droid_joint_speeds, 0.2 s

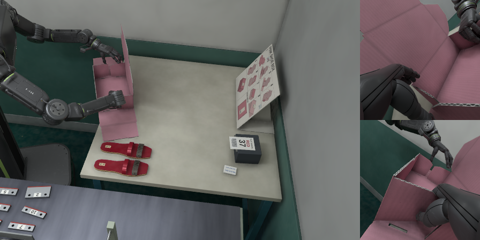R joints 47 30 -58 65 104 -67 -65, 516 -102 833, -20 22 -96, 16 97 19, 0, tips 7 39 102, 17 43 105, 3 50 107, -11 39 102, -24 41 92. L joints 18 37 -26 101 54 -39 -14, 562 165 897, 34 -25 -91, -73 54 -42, 81, tips 13 11 103, 18 -89 104, 3 -89 105, -10 -90 102, -24 -88 86. Torso joints 759. Base. Camera 477 -1431 2045, 22 67 -71, 97 -25 6

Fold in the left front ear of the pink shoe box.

[-0.02, 0.10, 0.01, 0.19, -0.10, 0.11, -0.11, 1.00, 0.000, 0.000, 0.000, 0.000, 0.000, 0.000, 0.000, 0.000, 0.000, 0.000, 0.000, 0.000, 0.000, 0.000, 0.000, -0.08, -0.04, 0.04, 0.10, -0.17, -0.02, 0.13, 0.00, 0.000, 0.000, 0.000, 0.000, 0.000, 0.000, 0.000, 0.000, 0.000, 0.000, 0.000, 0.000, 0.000, 0.000, 0.000, 0.000, 0.000, 0.000, 0.00]
